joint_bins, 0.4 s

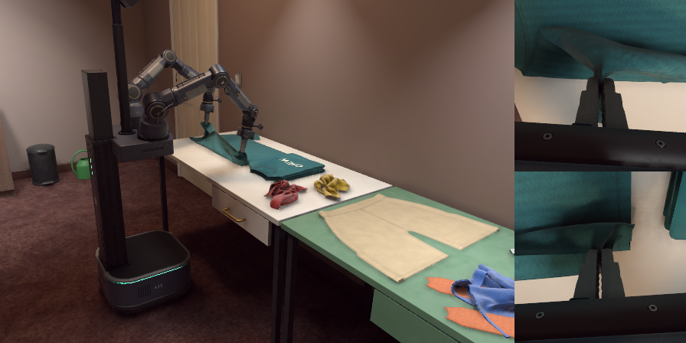R joints 10 61 6 72 -30 63 14, 533 -240 860, -23 0 -97, 0 -100 0, 3. L joints 5 53 2 74 -26 61 6, 558 247 921, -10 1 -99, -8 -100 0, 4. Torso joints 589. Base. Camera -594 -2051 1491, 53 78 -33, 83 -56 2

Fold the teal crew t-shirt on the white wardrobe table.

127 152 129 87 133 159 118 3 132 159 133 79 127 148 126 2 127 128 128 128
